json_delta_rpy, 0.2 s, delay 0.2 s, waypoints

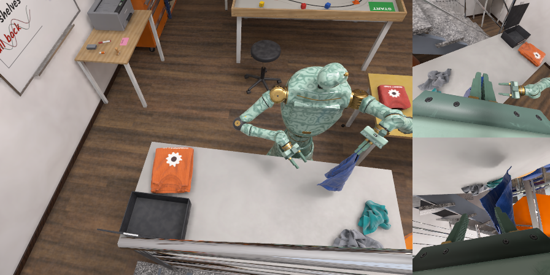R 438 -58 212, 64 67 -37, -72 69 0, 60. L 524 137 566, 53 -55 -65, -72 -70 1, 3. Base. Camera 1248 -392 1766, -51 -16 -85, -16 98 -9

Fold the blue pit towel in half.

{"right": {"position": {"x": 24.8, "y": 23.9, "z": -2.7}, "rotation": {"roll": -0.3, "pitch": 0.3, "yaw": 0.5}}, "left": {"position": {"x": 0.6, "y": 0.0, "z": 0.3}, "rotation": {"roll": 0.2, "pitch": 0.0, "yaw": -0.5}, "grip": 0.05}, "base": {"forward": 0.0, "left": 0.2, "turn_left": 0.0}}
